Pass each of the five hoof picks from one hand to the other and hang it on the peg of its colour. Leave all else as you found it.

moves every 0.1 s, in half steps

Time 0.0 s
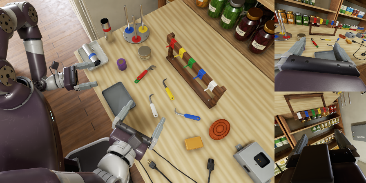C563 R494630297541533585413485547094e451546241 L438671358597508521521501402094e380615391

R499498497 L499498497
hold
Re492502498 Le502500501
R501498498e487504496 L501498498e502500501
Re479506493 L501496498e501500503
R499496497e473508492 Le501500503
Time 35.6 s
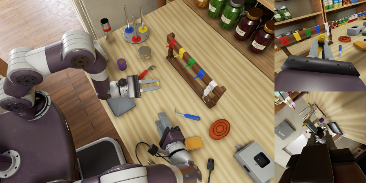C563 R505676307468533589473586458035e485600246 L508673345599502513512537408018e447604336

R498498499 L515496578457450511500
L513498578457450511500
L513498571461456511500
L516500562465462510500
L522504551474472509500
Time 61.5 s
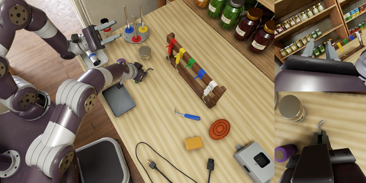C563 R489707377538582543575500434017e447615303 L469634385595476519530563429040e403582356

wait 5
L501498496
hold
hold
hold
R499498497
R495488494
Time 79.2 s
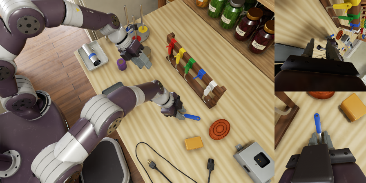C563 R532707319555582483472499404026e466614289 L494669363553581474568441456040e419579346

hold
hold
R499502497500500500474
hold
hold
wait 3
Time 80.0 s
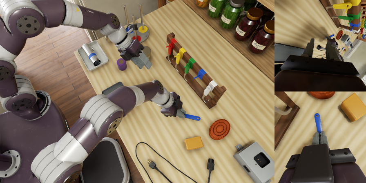C563 R532707319556581483472500404008e466614289 L494669363553581474568441456040e419579346

R497494497
R492484498
R482464503500498500500
R471448505500496500500
R456438507494488500500
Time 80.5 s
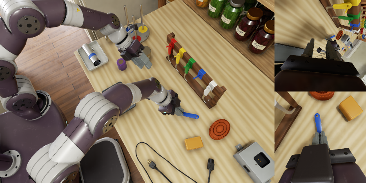C563 R529701320556582484474500404008e463608288 L494669363553581474568441456040e419579346

R445436508488474498500
R434444509478456495500
R426452508472442495500
R424456507468434496500 L499498491
R422458507468430496500 L500498481499504504500
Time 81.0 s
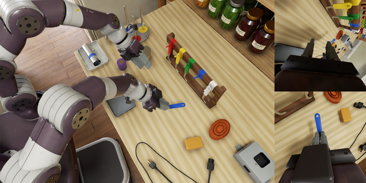C563 R512687323563577494516480403008e450592286 L494669362553581474568441456040e419579346

R420460508466428495500 L499500456496510511500
R420460508466428495500 L499504430495516517500
R427464506470436495500 L497506409491520522500
R437470505476446497500 L498506399490522524500
R457480503482462498500 L499504418491518520500
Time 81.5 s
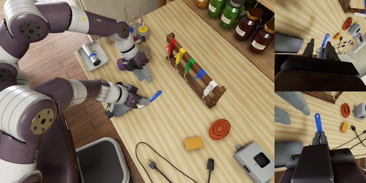C563 R492678325565575513564455438008e437580279 L494671344534586462570450449040e424579340

R477488501490478499500 L499502445494512513500
R489494501496490499500 L498500472496508507500
R496496501
hold
L499498497
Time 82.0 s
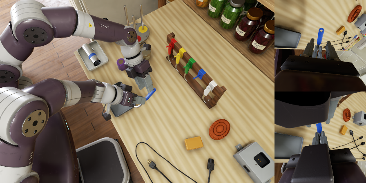C563 R489677326564576516570452447008e436578278 L494671337526587458570453446040e427580339

hold
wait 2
L501506496
L503514490498500499500
L506524487
L507532483496500499500
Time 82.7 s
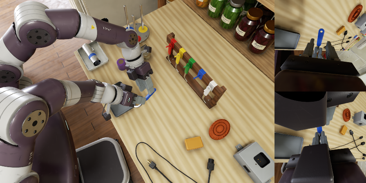C563 R489676326564575516570452447008e436578278 L495674335526586457570452447040e429582339

L507532483
L506526487498500499500
L504518489
L501510490
L500504494
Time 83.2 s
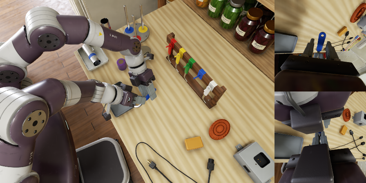C563 R489677326564575516570452447008e436578278 L497681332526585455570451448040e432586339

hold
hold
L500498500500500500460
hold
L499498497
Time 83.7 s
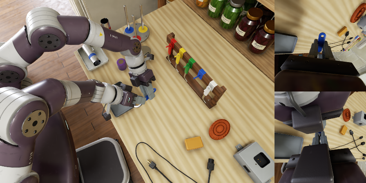C563 R489676326564575516570452447008e436578278 L497681332526585455570451448018e433586339

hold
R499498497500500500518
hold
hold
hold
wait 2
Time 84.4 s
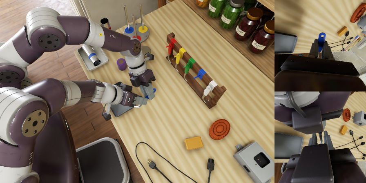C563 R489676326564576516570452447026e436578278 L497681332526585455570451448018e433586339

R490490497
R483480493 L501498498497496501500
R481464481500504500500 L503496497490486505500
R484450465500508500500 L506494495483474507500
R495442444500512500500 L508494494474458511500
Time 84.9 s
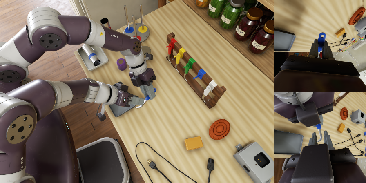C563 R486670322564575514568452445026e432573273 L498681332528583452576450458018e433587340

R511436426500518500500 L513494493466446514500
R521434412500524500500 L516494495461440517500
R528432404498526499500 L516492495459438518500
R531430403498526499500 L516492497457440518500
R531430403498526499500 L516492497456440520500
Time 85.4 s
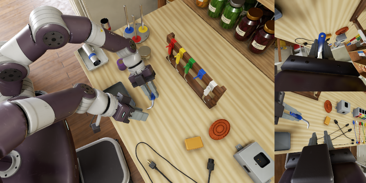C563 R491652300566575502556452433026e428562254 L502680331545570444589460522018e433589343

R528432404498526499500 L518492497454440519500
R526436410498526499500 L517492499454442519500
R520450429498520499500 L515494500454444519500
R514464450500514500500 L516494501452444518500
R507478471498510499500 L518492502450444518500
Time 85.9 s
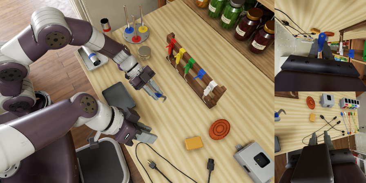C563 R498638280565575490544453424026e423558240 L507679331564555446566498575018e433590344

L516492501450444518500
L516494501451446516500
R499498497500500500500 L516494501450448513500
L516494501448448511500
L516492503447448508500
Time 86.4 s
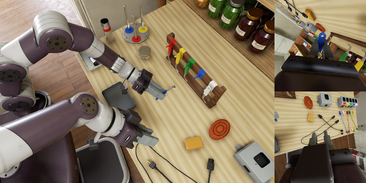C563 R498637279565575488542452423026e423558239 L512677331581543460519545587018e434592341

L518492504446450506500
L518494504442452505500
L518494504441452502500
L516492503441454500500
L514492502440456498500
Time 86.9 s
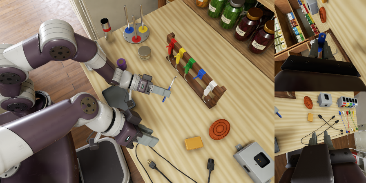C563 R498637279565575488542452423026e423558240 L517676333593530480484584551018e437595336

L516494503439456495500
L515494505439456493500
L515494505439458493500
L514494502437460493500
L514494502435460492500
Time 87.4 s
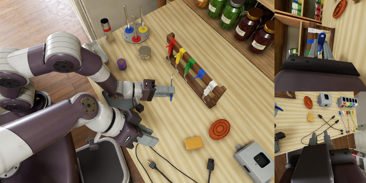C563 R498637278565575488542452423026e423558240 L521675334598521504480597488018e441598328

L511494504436460490500
L511496504437460488500
L512496502436460484500
L512496502436462484500
L512496502435462481500
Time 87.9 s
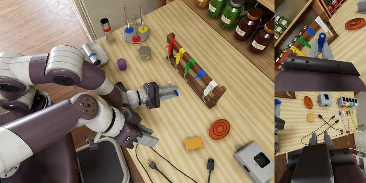C563 R498637278565575488542452423026e423558240 L525675336594519528505573431018e443600319

L511496504435464479500
L510496503436464476500
L512496502436464476500
L513498504443468476500
L517502507452472480500
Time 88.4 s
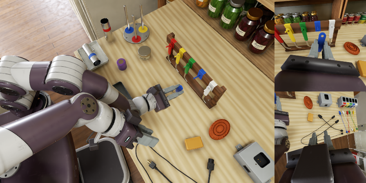C563 R498637278565575488542452423026e423558239 L528675337586522546542519411018e444602313

L524508512467482485500
L529510515482490492500
L522508515
L515504511
hold
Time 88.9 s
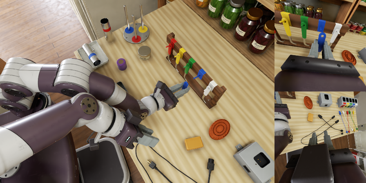C563 R498637278565575488542452423026e423558239 L535677340583524550551501414018e448606313

L499500502500500500500
hold
hold
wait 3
R497498501 L497496501
R497498503
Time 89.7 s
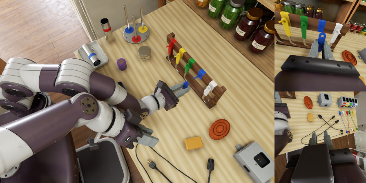C563 R498637279565575488542452423026e423558240 L535677341583524550551501414018e448606313

L497498501
hold
hold
L505498506
L511498512
L520496517
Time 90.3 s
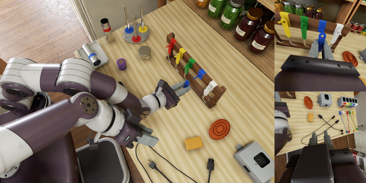C563 R498637279565575488542452423026e423558240 L537678342583524550552501414018e448607314

L523498520
L520500517
L515500511
R496498499 L514500509
L513500511
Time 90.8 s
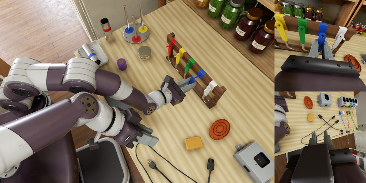C563 R498637279565575488542452423026e423558240 L542678346583524550552501414018e450610317

L517502512
L519502512
L517502512
L512500508
hold
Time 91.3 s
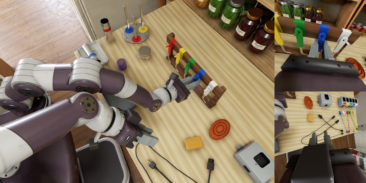C563 R498637279565575488542452423026e423558240 L547679349583524550552501414018e453613319

hold
L498498499
hold
L498498499500500500532
hold
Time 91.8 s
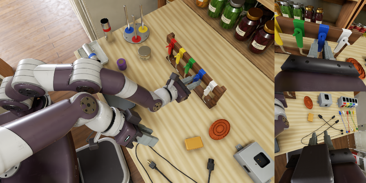C563 R498637279565575488542452423026e423558240 L547679349583524550551501414035e453614319

hold
hold
hold
L492496498
L483492493
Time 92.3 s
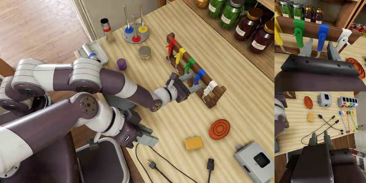C563 R498637279565575488542452423026e423558240 L547679349583524550551501414050e452613319

L470488482
L456484473
L445474468
L436468465
L434464462
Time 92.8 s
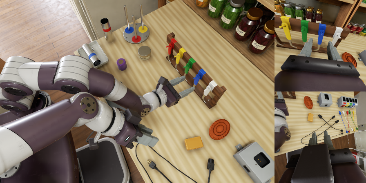C563 R498637279565575488542452423026e423558240 L535674342583524550551501414050e446603314

L439464466
L453470475
L468480482
L484490491
hold
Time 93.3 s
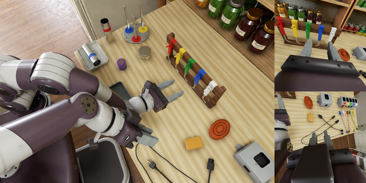C563 R498637279565575488542452423026e423558240 L525668335583524550551501414050e439595311

L497498501
hold
hold
hold
hold
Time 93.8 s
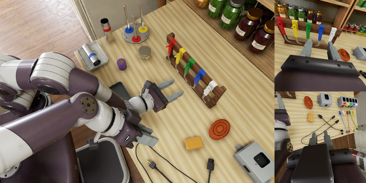C563 R498637279565575488542452423026e423558240 L524668335583524550551501414050e439595311

hold
hold
hold
hold
hold
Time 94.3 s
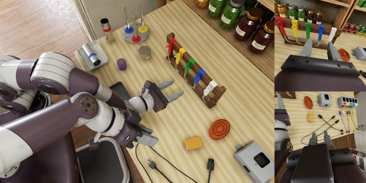C563 R498637279565575488542452423026e423558240 L524668335583524550551501414050e439595311

done
